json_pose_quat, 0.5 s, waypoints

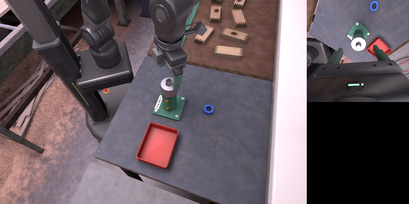R 285 -429 198, -4 0 -100, 18 -98 -1, 95. Camera 182 -814 674, 5 53 -85, 97 -24 -9
{"arm": {"position": [0.285, -0.429, 0.198], "rotation": [0.001, -0.996, -0.089, 0.019], "gripper": 0.095}}

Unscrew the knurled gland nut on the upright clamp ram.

{"arm": {"position": [0.285, -0.433, 0.193], "rotation": [0.001, -0.999, -0.035, 0.001]}}
